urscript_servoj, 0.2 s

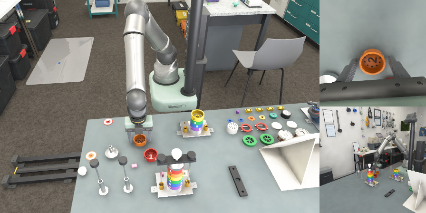R joints -48 34 29 104 -22 47 -2, 213 480 24, 0 1 -100, -100 0 0, 72. Torso joints 437. Camera 188 1133 789, -7 -74 -66, -100 10 0
servoj([-0.8330, 0.5943, 0.5139, 1.8168, -0.3845, 0.8231, -0.0293])
rq_move(89)
set_torso([0.437])

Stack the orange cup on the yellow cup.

servoj([-0.8324, 0.5928, 0.5147, 1.8163, -0.3834, 0.8252, -0.0301])
rq_move(179)
